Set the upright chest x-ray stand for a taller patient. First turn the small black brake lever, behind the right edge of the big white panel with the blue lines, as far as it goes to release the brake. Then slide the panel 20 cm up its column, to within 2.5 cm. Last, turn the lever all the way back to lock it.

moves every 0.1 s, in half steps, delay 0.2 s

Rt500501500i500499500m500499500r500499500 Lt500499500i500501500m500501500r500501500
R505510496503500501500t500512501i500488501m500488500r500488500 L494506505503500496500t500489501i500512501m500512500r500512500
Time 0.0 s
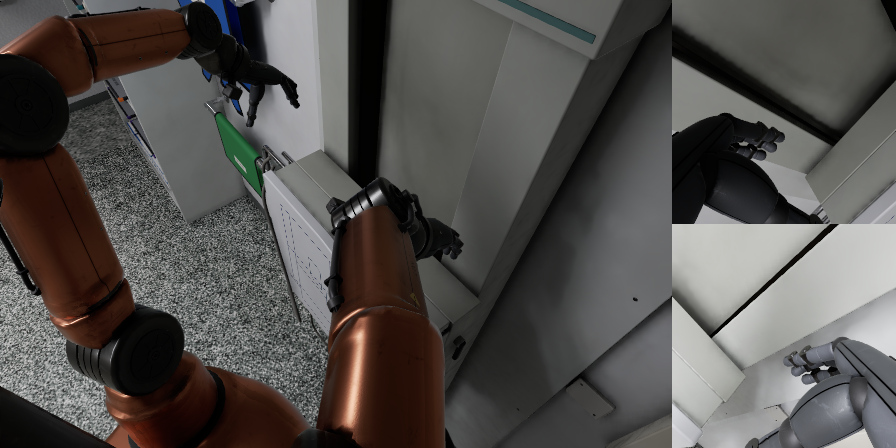C551 R526636339499600500580501560080t513490603i518589604m503590605r489590602e502564249 L466628419500600501420500440081t513510603i518411604m503411605r489410602e413566338

R515526491504500505500t500512501i500486501 L484516512506498493500t500488501i500514501r500512500
R528544485508500507500t500514500i500487500m500488500r500489500 L474528521508498489500t500486500i500513500m500512500r500511500
R539560479512500507500t500512500i500489500m500488500r500489500 L467540529511498486500t500488500i500511500m500512500r500512500
R544574477515500508500t500513500i500489500m500488500r500488500 L459550535514498482500t500487500i500512500m500512500r500512500
R550582474514500511500t500506500i500495500m500490500r500489500 L454554539516498482500t500494500i500505500m500511500r500511500
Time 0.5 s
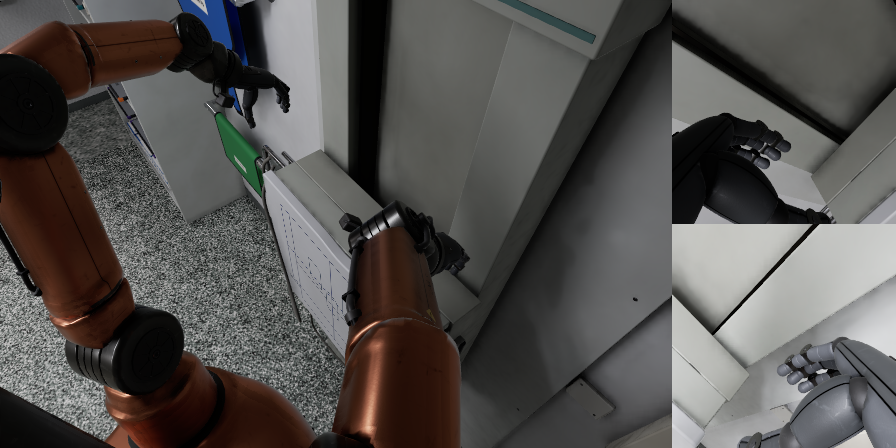C551 R530643336496600504580501560057t513504604i518573605m503576605r490577602e504564249 L462633423506600505420508440058t513496604i518427605m503424605r490423602e413566339

R546578476514500511500t500505500i500496500m500495500r500495500 L456552538515496484500t500495500i500505500m500505500r500505500
R539568479513500509500t500504500i500497500m500499500r500497500 L463544535513496485500t500501500i500501500m500500499r500503500
R534560482511500508500t501515498i500490499m500497499 L468538531512498488500t500491499i500507499m500502499
R534560482511500508500t500505499i500496499e556528502 L469538528512498488500t499500500i500501500m500501500
R536564483511500508500t500497500i500502500m500499500 L470542530511498486500t501489498i500506499m500504500
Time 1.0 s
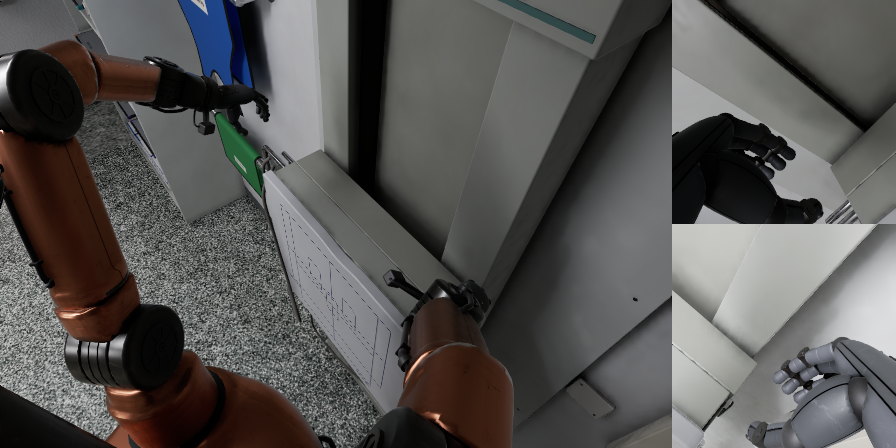C551 R542663331487598517580500560036t513515604i518563605m503565605r490565602e510567251 L452646433521596518425527440039t513487604i518436605m503435605r490436602e412570346

R541568483512500507500 L469546532513498485500t500501500i500498500m500500501
R543576484513500509500 L467552538515498484500
R548584484516500510500 L465558543516498482500m500499500
R549590486518500509500e613622435 L462560547517498481500
R549592488518500509500e602642425 L464562546517496481500
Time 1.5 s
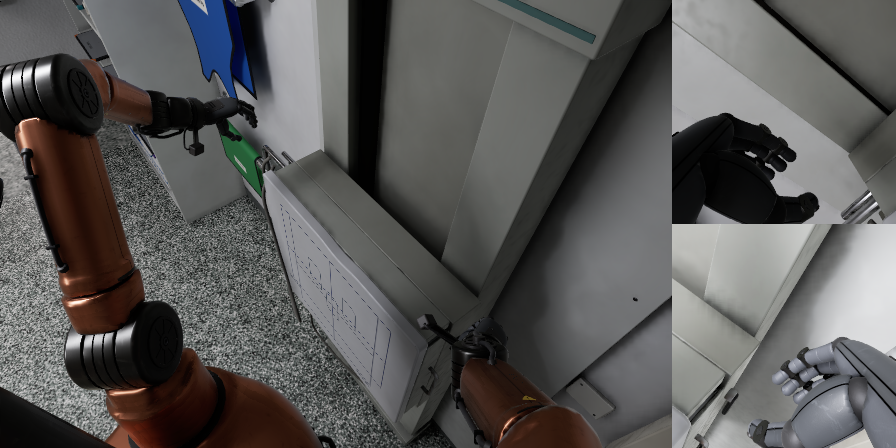C551 R552682327479594526580501560035t513516604i518563605m503563605r490564602e531580248 L443658442533590529430544443033t513483604i518438605m503437606r490436602e411578357

R549592490517502512500e581652424 L468564544517496481500
R545594492517502512500e560658430 L472564544517496479500
R541594498519500511500e540660439 L478564546518496478500
R538596506519500511500e522658457 L485566547518496478500
R535598517518502514500 L491566546518496478500
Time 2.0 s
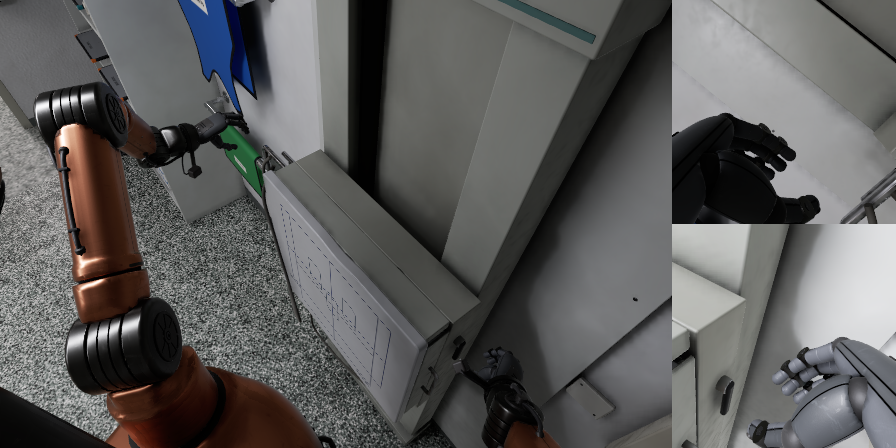C551 R564707326469586541580501560035t513515604i518563605m503563605r490564602e555617231 L435675455548576543442564450034t512484604i518437605m503437605r490436602e406598374

R527596525518502514500e494644492 L499562545518496478500
R519584531519500511500e486626504 L507554539517498479500
R513572532516500510500e484596518 L515544531514498482500
R506554531510500506500 L515534522510498489500
R501536526506500504500 L512524516506498495500
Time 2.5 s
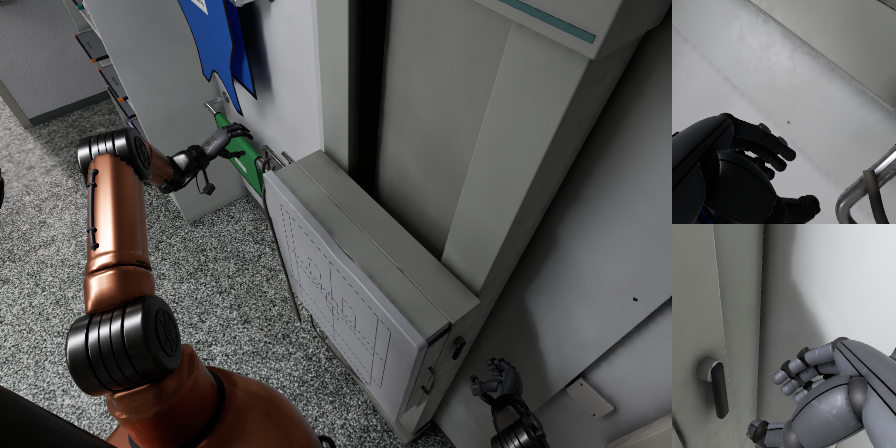C551 R572731332460574554580500560035t513515604i518563605m503563605r490564602e557655226 L435691467560558555458582461034t512484604i518437605m503437605r490436602e403627384

R500518513 L509512509
hold
hold
hold
hold
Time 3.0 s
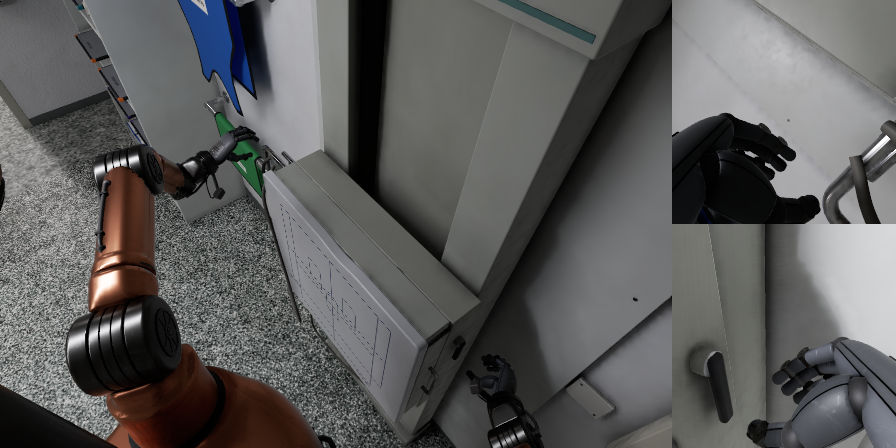C551 R572738337458571557580500560035t513515604i518563605m503563605r490564602e555665232 L437695470561553558461585464034t512484604i518437605m503437605r490436602e404637385

hold
R493510512501498502500 L507512514
R484520523504498503500 L517524527
R478528533504496503500 L526534536
R477530535504494503500 L530532535
R478528533504494503500 L528526527
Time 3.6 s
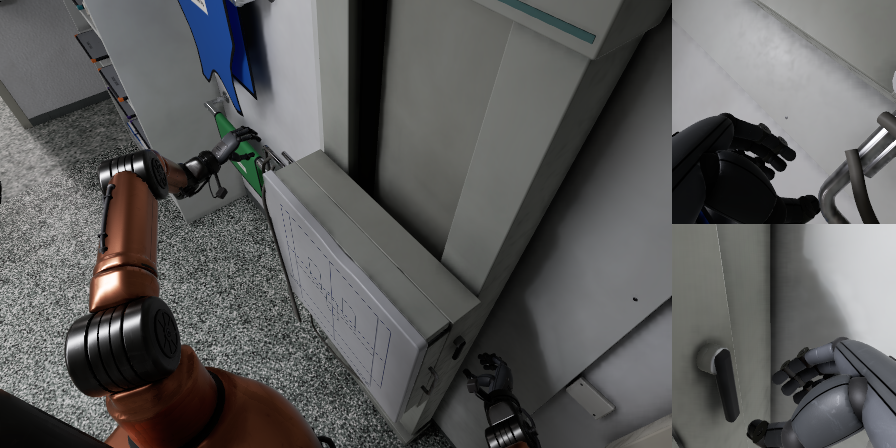C551 R570740339456570557580500561035t513515604i518563605m503563605r490564602e554667234 L439697473561553558461585464034t512484604i518437605m503437605r490436602e406642386

R480524527504496503500t500505500i500495500m500495500r500495500 L523518516t500496500i500504500m500505500r500505500
R485518520504496503500 L517512508
R489514514504496503500i500495500m500495500r500495500 L510508502t500496500i500504500m500505500r500505500
R494508507t500503500i500495500m500495500r500494500 L505504502t500497500i500504500m500505500r500505500
R495504504t500503500i500495500m500495500r500494500 L503500501t500497500i500504500m500505500r500505500
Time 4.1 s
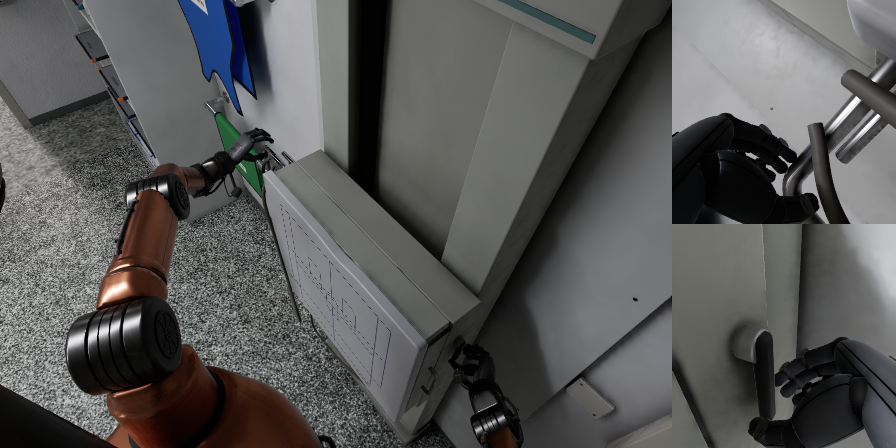C551 R565746347452566557577500564028t513519604i518560605m503560605r490560602e552673243 L446704479561553558461585464029t513481604i518440605m504440605r490440602e411656386

Rt500503500i500495500m500495500r500494500 L502498499t500497500i500504500m500505500r500505500
Rt500504500i500495500m500495500r500494500 Lt500497500i500504500m500505500r500505500
R500498500t500504500i500495500m500495500r500494500 Lt500497500i500504500m500505500r500505500
Rt500504500i500495500m500499500r500494500 Lt500496500i500504500m500505500r500506500
Rt500504500i500500499r500494500 Lt500502500i500504500m500505500r500506500
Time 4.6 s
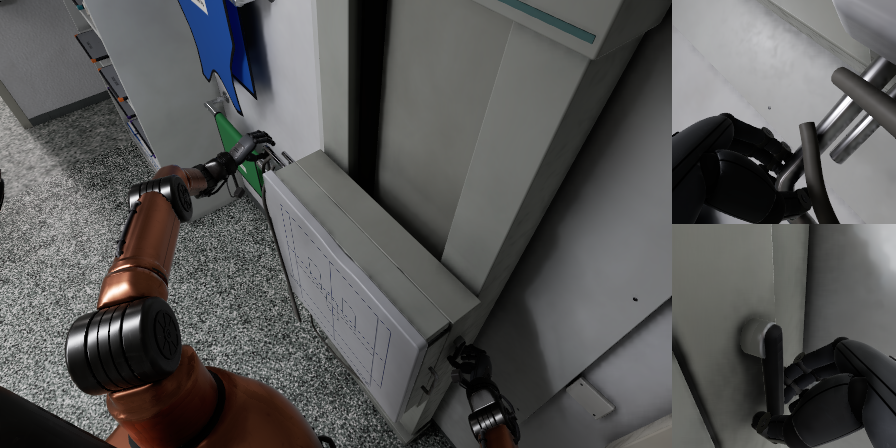C551 R564748348451566557576500565017t513523604i518553605m503553605r490552602e551674245 L447704480561553558461585463018t513477604i518446605m504448605r490447602e412657386

Rt500506499i500495499m500497499r500497500 Li500504500m500505500r500506500
Rt502519493i499488495m500493497r500496498 Li500504500m500505500r500505500
Rt503529486i499481492m500489495 Li500504500m500504500
Rt504531484i499480491m501488495r501496498 Li500504500
Rm501488495r501496499 Li500505500m500500499
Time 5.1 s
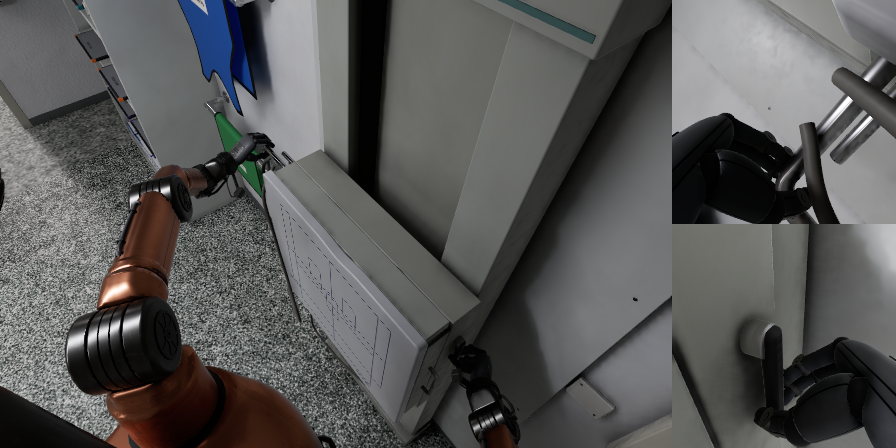C551 R564748348451566557576500565011t513527604i518550605m503551605r489545603e551674245 L447704480561553558461585463012t513478604i518452605m504455605r489456603e412656386

Lt500496500i500501500m500502499r500504500
Ri499480491 Lt501485497i499506497m500505498
Rm501487494 Lt502474491i499513493m501508496
Lt504469485i499517490m501511494
R501496502504500498500 Lt502474486r501505497
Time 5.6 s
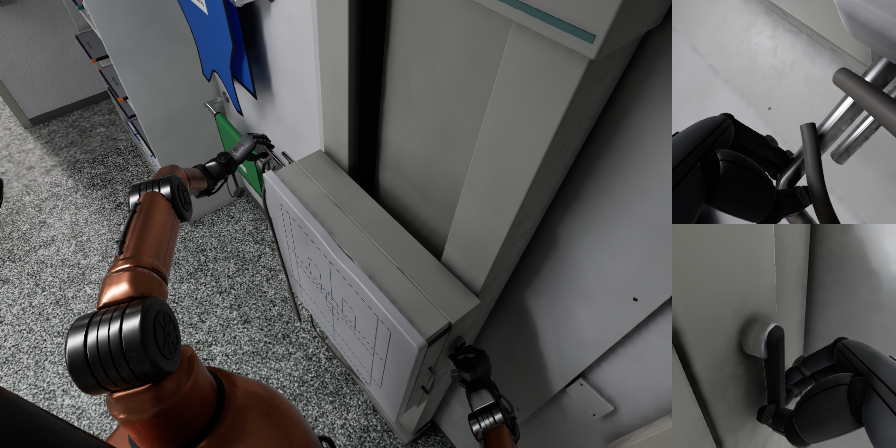C551 R564748348451566557576500565009t513528604i517549605m503551605r490540601e551674245 L447704480561553558461585463005t513474604i517456605m503457605r489460603e412656386

R504496505507500492500 Lt502476487i498516492m500511494r502508496
R508494507511500486500t502532483i497483492m500490495 Lt502477489
R514492511517500479500e478540491 Lt502477488
R521492512522500472500t503534483i498486493m500494497e472548491 L495494498t502476488
R524492513525502468500e466552494
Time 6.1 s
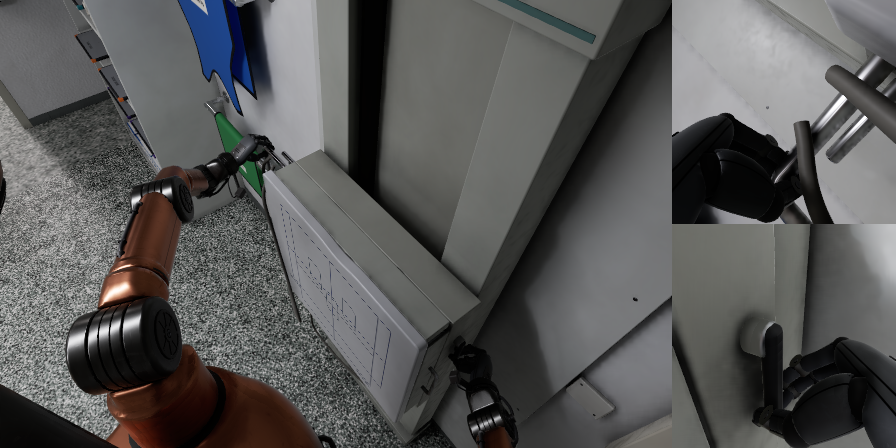C551 R564748349454566560576494565008t514525604i518545604m504547604r490540601e549678243 L447705480561553558461585463000t514467602i517459604m504461604r490462602e412657385

R524490513524502467500
R522488514524502467500
R521486512527502467500e479528517
R519484511527500467500e487514524
R519480513526500466500e490508531
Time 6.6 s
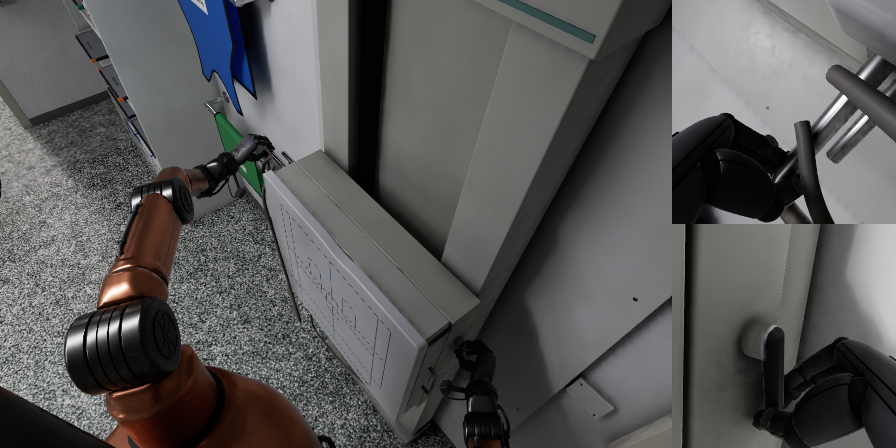C551 R568746352471563572569461561009t513524604i515546604m504546604r490539600e541690241 L447705480561553558461585463000t514468602i518459604m505461604r490462602e412658385

R519478511527502467500e491504537 L492496497
R517476512527502467500m500496498r500502501e492502544
R517474512525502468500e491500546 L494498496
R515474508522502472500e491500546 L494500496
R512472507520500477500e491498542 Lt502475488i498517492m500510494r502507496
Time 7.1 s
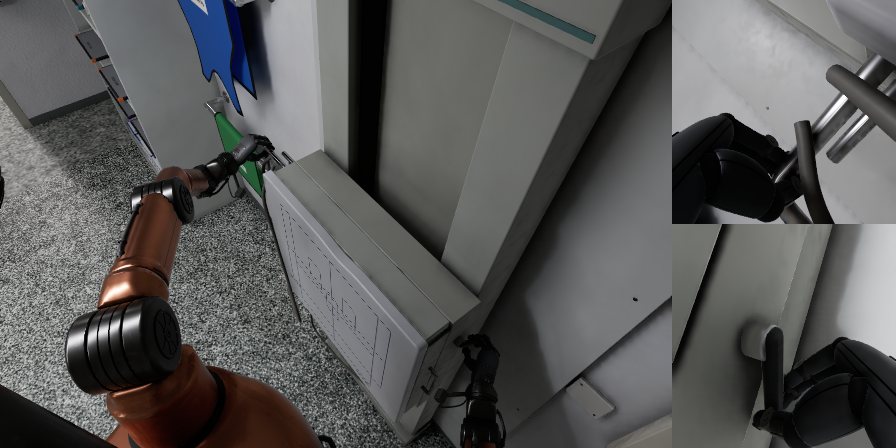C551 R572743355488551585553431549010t513524604i515546604m504546604r490539600e539692249 L447705480561553558461585464000t514468602i518459604m505461604r490462602e412658385

R512470507517500481500e491498533 L494502496
R510472506512502488500e495498522
R506476504509502491500e500496513
hold
Ri502485493m500493497r500500501
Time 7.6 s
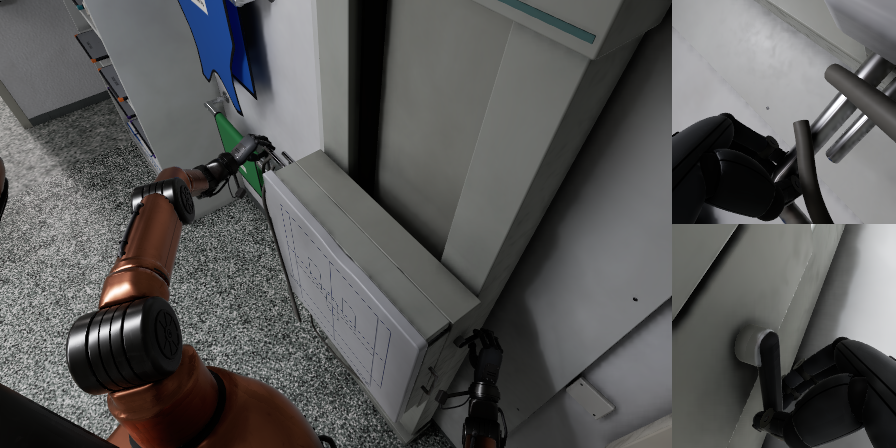C551 R575739356497541591539416539010t512523604i515545604m504546604r490539600e536693257 L447705480561553558461585464000t514467602i518458605m503462604r491462602e412658385

Lt501476488i498519490m501509495r500507495
hold
Rr499503501 L492496497
R503486501 L492482497
R502484499 L492468497
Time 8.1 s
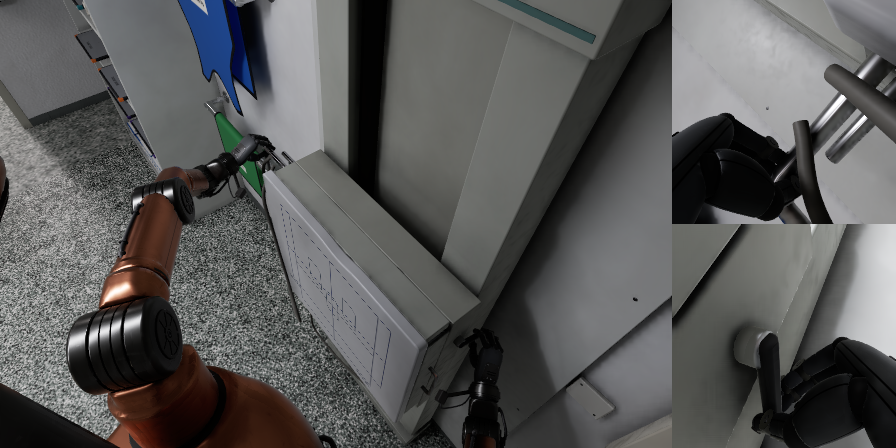C551 R575739356498539592537415537010t512521605i515544604m503544604r491538600e536693258 L448705480562553558461585464000t514467602i517458605m504462604r488463601e412658385

R501474497 L492452497
R501462497r500501501 L491438495t502473486i499516491r503506497
R501448497e532468469 L491424495t504471484r502503499
R500436496 L491414495
R498426496 L491404495
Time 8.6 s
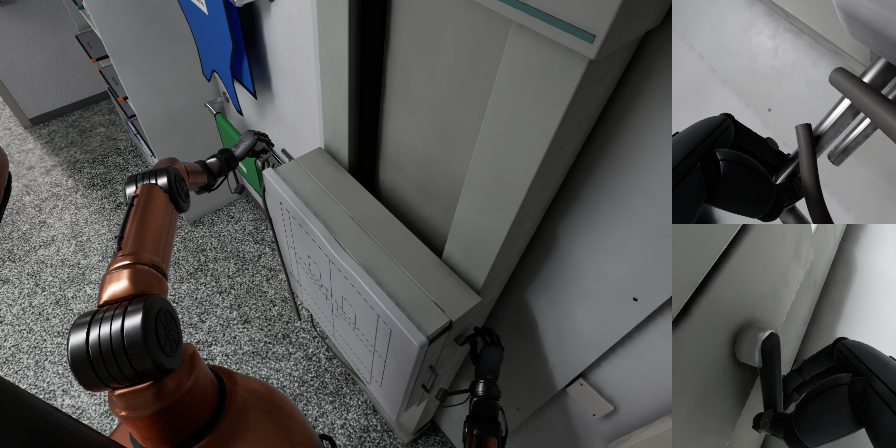C551 R575735357498539592537415537009t512522604i515544604m503545604r490539600e538691254 L448701480561554557461584462000t513470603i517461604m504463604r489464601e411650387

R499418498 L491396495504500498500
R499412498 L489390496
R498408496e523464460 L489386496
R499410498e517472465 L489388496
R499414498i501484491m501493496 L489392496
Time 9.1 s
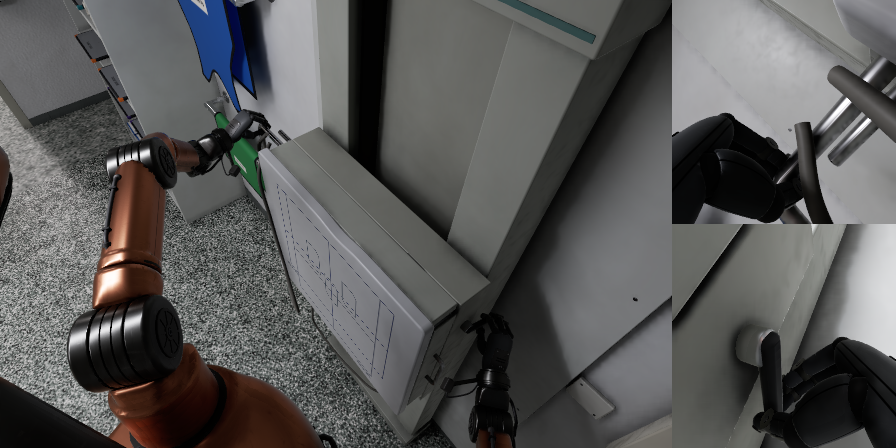C551 R575718356499539592537415537009t512523604i515545604m503545604r490539600e547681243 L448683480561554557461584463000t514470603i517461604m504463604r490463602e410633387

R499420498 L489400496
R499430498 L489408496
R499440498 L489420496
R499452498t504534484m500491495 L489434496
R499464498 L489446496
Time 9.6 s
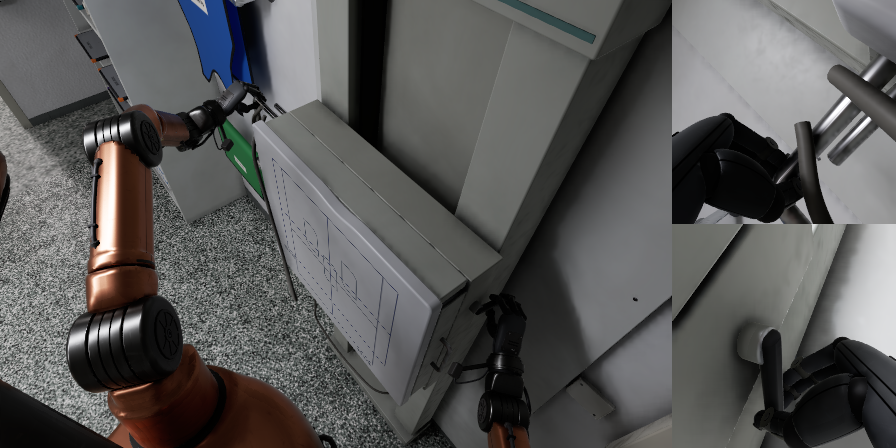C551 R575698356498539592537415537009t513524604i518545604m504547604r490539600e551674235 L448663480562554558461584463000t514470603i517461604m504463604r490463602e409617383

R499474498r500499500 L489458496
R499484498 L489468496
hold
Rt504533485r500501500
hold
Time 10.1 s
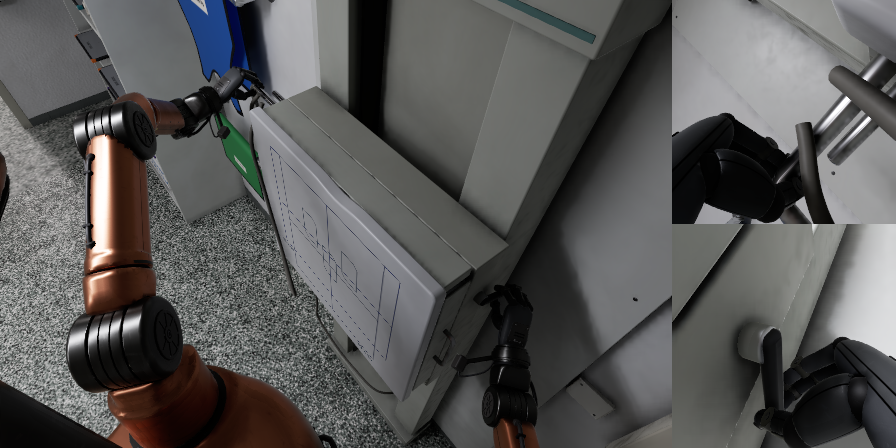C551 R575690356498539592537415537008t513525604i518545604m503547604r490539600e552671233 L448655480562554558461584463000t514469603i517460604m504463604r490463602e409612382

R498498496501500502500
R497504495497500508500r500499500e496510495
R495510494492500515500 L489480496
R491518491484502523500 L489482496
R488524488480502527500t505530486i498481490m501486494r500501500
R484528485477498531500t506528487m501484493r500503502e503488483 L489484496
R482526484474498534500
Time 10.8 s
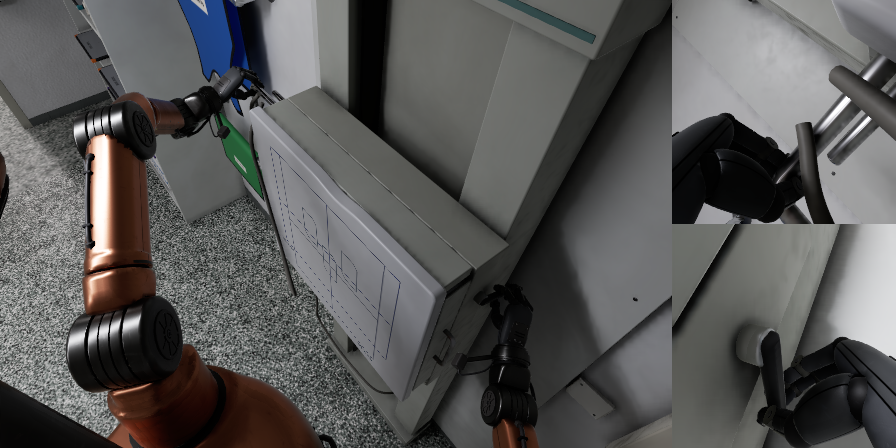C551 R574691356495544590545421541008t511528603i518547605m503552605r490538600e551673231 L448655480562554558461584463000t514469603i517460604m504463604r490463602e409612382

R479526483474498534500i498479489m501482492r500501501
R476524482474498534500 L489486496
R474522482472498535500
R475518479473500537500i499478489r500503501
R474516477475500536500 L489488496
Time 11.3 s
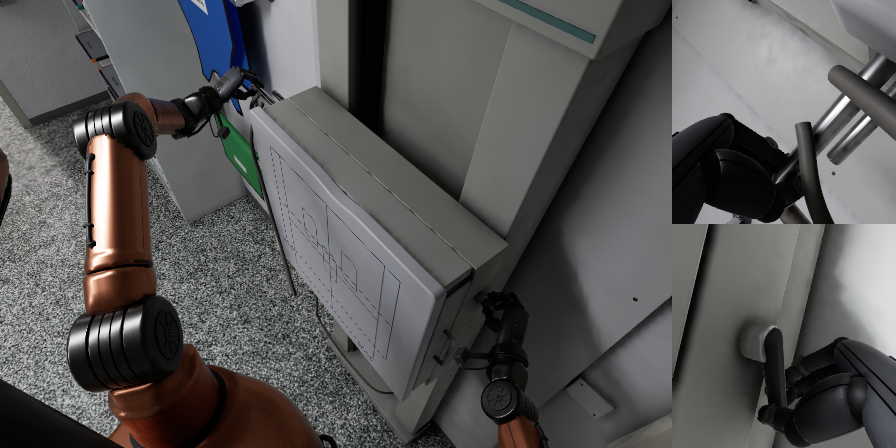C551 R570695354480558579564446555008t512529603i518548605m501552605r490538600e556659230 L448655480562553558461585463000t514469603i517460604m504463604r490463602e409612382

R468516475475498536500t505529485i499479491m504486495r500501500
R463516473474496534500
R459514473475496532500 Lt502473486i499516491
R454510473478496528500
R452510474482494524500t504522487i496468487
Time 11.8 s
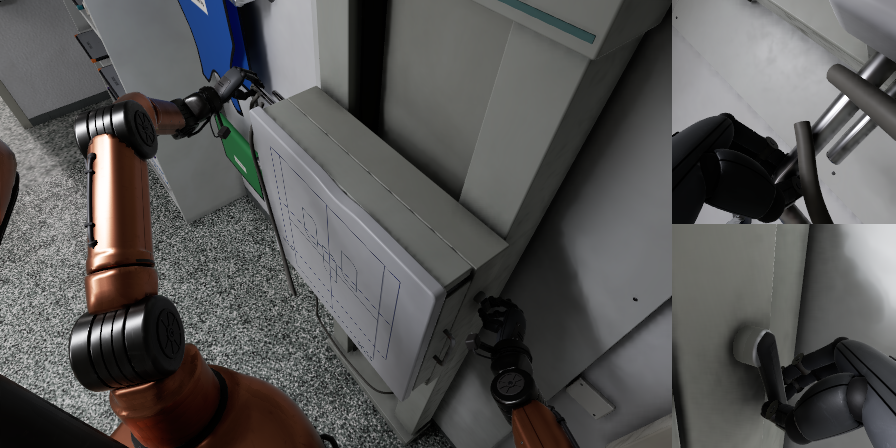C551 R568697350464565567575478562011t512534602i520558608m504560608r490540600e559638235 L448655480562553558461585463000t514468602i517460604m504464604r490463602e409612382

R452508474486492518500
R453508476489492514500 L488488494t501483493i499510496m500504498r500501499
R473502486 L488490497t500497499i500502499m500501499r500501500
R485504492t503513494i500481495m501487497 L488494497t500502500i500499500m500498500r500498500
R489504496t500502500i501497500m501498500 L488496497t499503500i499497500m500496500r499496501
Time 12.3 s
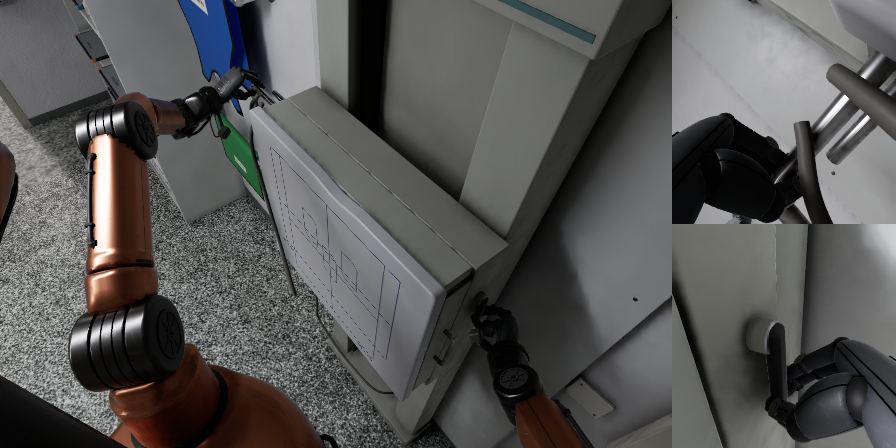C551 R563698347453566559577498564009t512538601i517559607m503561608r490540600e558628237 L448655480562553558461585463000t514468602i518460604m504464604r490464601e409612382

R496504500t500499500i500502500m500502500r500502500 L488498497t499507500i500491500m500489500r500490500
R500506504t499497500i499504499m500504499r500504500 L488500499t498519501i500479500m501475500r499475501
R503506507t499491501i499507499m500506499r500512501 Lt498521500i500478499m500477499r499477501
Rt500480502i500510497m500509497r500521502 Lt499512501i500486500m500483500r501486500
Rt501481502i501508497m500502498 L504500503t499500501i500496501m499495501r501495499
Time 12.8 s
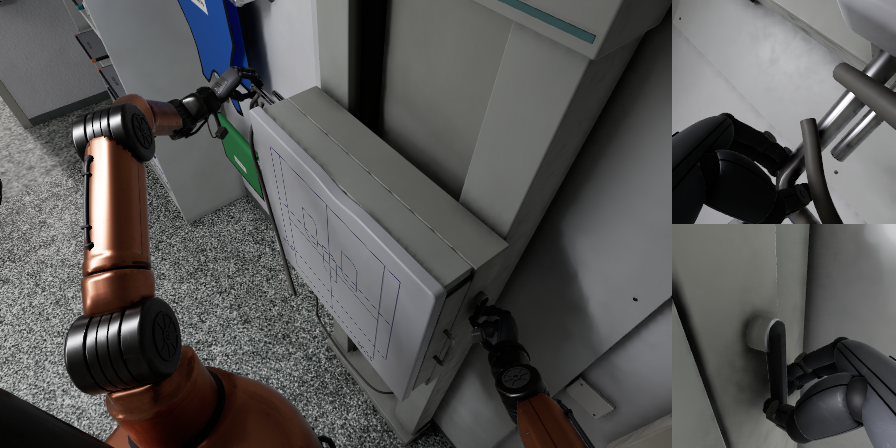C551 R563698347451566558576500565014t512535602i517561607m503563608r490542600e558629238 L446655480562553558462585464016t514478603i518449605m504450605r489452602e409613382

Ri502504498m500498499r500512501 Lt500494501i500501501m499501501
Ri501498500
R497498499t500498501i500496501m500497500 Lt500496500
Ri500495501
R497498499i500496501 Lt499498499
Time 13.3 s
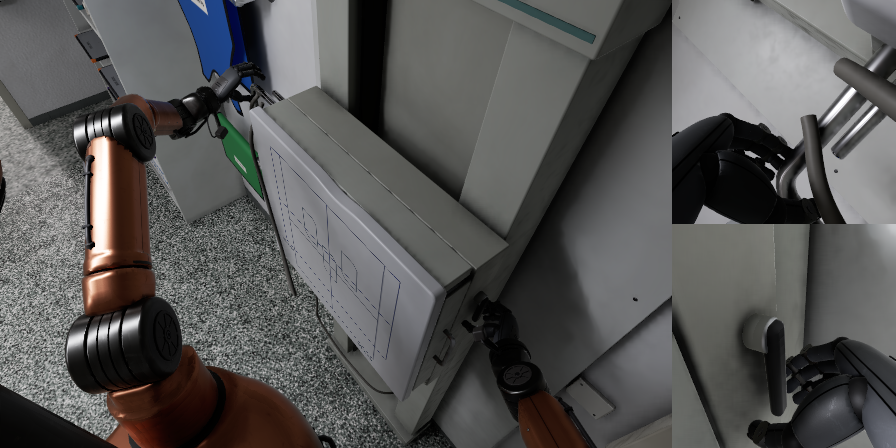C551 R563699348451565557576500565040t513515604i518569604m503566606r490564602e558630239 L446655480562553558461585464037t513486605i518437605m503436605r489437602e409613382

Ri501496500 L497498499
L497498499t499499500
hold
Lt499500500
R498498501
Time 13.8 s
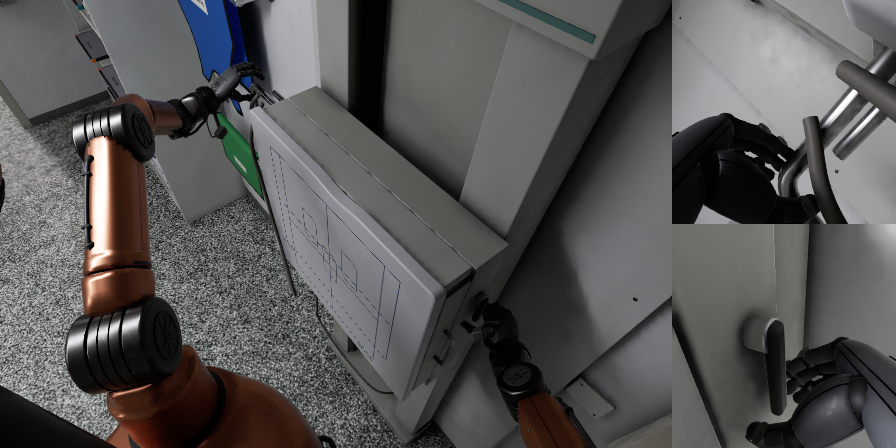C551 R563698347451565558576500565037t512514605i518563605m503565606r490564602e558630238 L446655480562553558461585464034t513484604i518437605m503437605r489437602e409613382

R502496504 L500500500
R505494506t500504500i500496500m500495499r499496500
Rt500505500i500496500m500494499r499495500 Lt499501500
Rt500505500i500496501m500494500r500495500
Rt500505500i500496500m500495500r500495500
R498498501t500505500i500495500m500495500r500495500
